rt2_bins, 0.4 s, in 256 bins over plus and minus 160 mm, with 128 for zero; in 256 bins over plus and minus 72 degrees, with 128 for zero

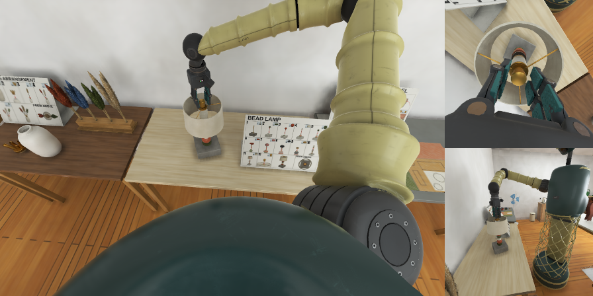R 718 -280 370, -1 -1 -100, 9 100 -1, 39. Base. Head -30 55. Camera 113 -37 918, 50 -29 -82, -50 -87 0

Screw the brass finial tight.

0 128 128 128 128 128 107 221 128 128 128 128 128
